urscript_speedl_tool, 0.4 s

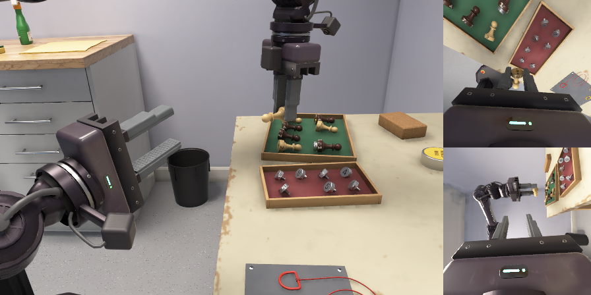R -79 168 412, 61 -13 78, 8 99 10, 38. L 102 219 603, -6 100 -6, 40 -3 -92, 26. Camera 350, -2 43 90, 100 5 0

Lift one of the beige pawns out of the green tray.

speedl(in_tool([0.002, -0.035, 0.005, -0.44, 0.00, -0.01]), a=5) # right
rq_move(168) # right
speedl(in_tool([-0.247, 0.090, -0.074, -0.07, -0.20, -0.68]), a=5) # left
rq_move(255) # left
